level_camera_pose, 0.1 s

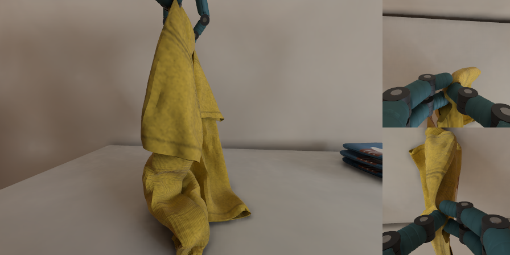R -29 -135 213, 4 93 36, -99 0 11, 0, tips 0 -9 144, 12 1 146, -12 3 146. L -11 -139 370, 4 92 40, 99 0 -10, 0, tips 0 9 145, 12 -1 146, -12 -3 146. Base. Head 6 9. Camera 977, 0 15 99, 100 0 0
R493466303504593536401500511000t500500500i500500500m500500500 L497465343504592540599500490000t500500500i500500500m500500500 B500500500 E500500

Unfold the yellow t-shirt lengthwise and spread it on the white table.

R497459302504592539401500511000t500522487i500483490m500481489 L502458342504590543599501490000t500477486i500518490m500518490
